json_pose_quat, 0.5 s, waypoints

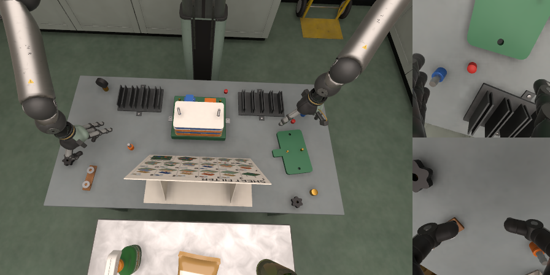R 597 -425 65, 0 0 -100, -83 56 0, 50, tips 0 -35 130, 23 102 129, 0 33 132, -23 103 129. L 441 411 86, -1 1 -100, 36 -93 -2, 126, tips 0 75 145, 23 -74 147, 0 -74 147, -23 -74 147. Base. Camera 870 25 906, -37 1 -93, -3 100 3
{"right": {"position": [0.597, -0.425, 0.065], "rotation": [0.000, -0.468, 0.884, 0.000], "gripper": 0.050, "thumb": [0.000, -0.035, 0.130], "index": [0.023, 0.102, 0.129], "middle": [0.000, 0.033, 0.132], "ring": [-0.023, 0.103, 0.129]}, "left": {"position": [0.441, 0.411, 0.086], "rotation": [0.007, -0.983, -0.181, 0.002], "gripper": 0.126, "thumb": [0.000, 0.075, 0.145], "index": [0.023, -0.074, 0.147], "middle": [0.000, -0.074, 0.147], "ring": [-0.023, -0.074, 0.147]}, "base": [0.000, 0.000, 0.000]}

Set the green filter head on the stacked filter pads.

{"right": {"position": [0.598, -0.424, 0.064], "rotation": [0.001, -0.468, 0.884, -0.001], "gripper": 0.051, "index": [0.023, 0.103, 0.129]}, "left": {"position": [0.442, 0.411, 0.086], "thumb": [0.000, 0.076, 0.145]}, "base": [0.099, 0.000, 0.006]}
